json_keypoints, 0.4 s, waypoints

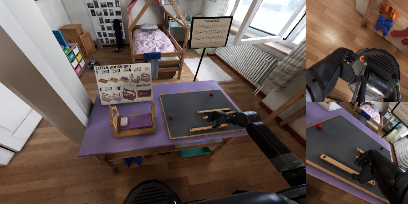R 408 -439 824, 0 12 -99, 100 1 0, 31, tips 13 24 124, 21 70 125, 4 70 125, -13 71 122, -28 73 109. L 68 258 510, -6 -76 -65, -42 -57 71, 60, tips 15 -9 124, 21 -84 126, 4 -84 125, -12 -85 122, -28 -87 109. Base. Head -8 46. Camera 72 -12 1437, 68 -10 -72, -14 -99 0
{"right": {"points": [407.7, -452.8, 943.4, 382.1, -438.9, 824.2, 433.2, -438.2, 824.3], "thumb": [12.6, 23.9, 124.4], "index": [21.4, 70.1, 125.3], "middle": [3.8, 69.9, 125.3], "ring": [-12.7, 70.7, 121.6], "little": [-27.7, 72.7, 109.3]}, "left": {"points": [75.8, 349.1, 588.0, 51.2, 235.3, 538.5, 85.2, 280.7, 482.0], "thumb": [14.8, -9.2, 124.2], "index": [21.0, -84.5, 125.7], "middle": [4.1, -84.2, 125.4], "ring": [-12.4, -84.9, 121.6], "little": [-27.9, -86.9, 109.0]}, "base": [0.0, 0.0, 0.000], "head": [-0.139, 0.802]}

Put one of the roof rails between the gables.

{"right": {"points": [408.6, -453.7, 902.0, 383.2, -439.6, 782.9, 434.0, -439.0, 782.9], "thumb": [12.5, 24.1, 124.3], "index": [21.3, 70.3, 125.3], "middle": [4.3, 69.7, 125.3], "ring": [-12.6, 71.5, 121.1], "little": [-27.4, 72.4, 108.9]}, "left": {"points": [75.9, 349.2, 587.8, 51.2, 235.2, 538.6, 85.3, 280.8, 481.8], "thumb": [14.8, -8.9, 124.2], "index": [21.0, -84.3, 125.6], "middle": [4.1, -84.0, 125.4], "ring": [-12.5, -84.7, 121.6]}, "base": [-0.1, -0.1, 0.000]}
